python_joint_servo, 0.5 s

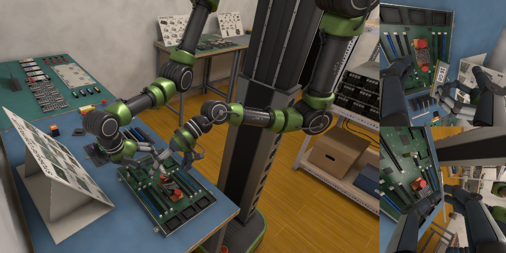R joints -11 25 66 8 -105 -150, 468 -73 147, -80 25 -55, -53 16 83, 1, tips 0 -10 145, 12 8 147, -12 8 146. L joints -35 -13 114 -28 -46 -143, 467 13 161, 34 -14 -93, 92 -13 36, 117, tips 0 68 146, 12 -65 147, -12 -65 147. Torso joints 786. Base. Camera 829 411 702, -61 -55 -57, -71 71 7
right.servo_j([-0.193, 0.438, 1.143, 0.144, -1.831, -2.625])
right.gripper.move(0.001)
right.move_thumb(0.000, -0.010, 0.145)
right.move_index(0.012, 0.008, 0.147)
right.move_middle(-0.012, 0.008, 0.146)
left.servo_j([-0.607, -0.226, 1.993, -0.489, -0.794, -2.497])
left.gripper.move(0.117)
left.move_thumb(0.000, 0.068, 0.146)
left.move_index(0.012, -0.065, 0.147)
left.move_middle(-0.012, -0.065, 0.147)
torso.move(0.786)
base.move(0.000, 0.000, 0.000)

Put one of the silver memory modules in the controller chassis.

right.servo_j([-0.195, 0.434, 1.155, 0.141, -1.830, -2.623])
right.gripper.move(0.000)
right.move_thumb(0.000, 0.005, 0.137)
right.move_index(0.012, -0.004, 0.141)
right.move_middle(-0.012, -0.004, 0.140)
left.servo_j([-0.605, -0.175, 2.048, -0.614, -1.136, -2.160])
left.gripper.move(0.126)
left.move_thumb(0.000, 0.075, 0.145)
left.move_index(0.012, -0.074, 0.146)
left.move_middle(-0.012, -0.073, 0.147)
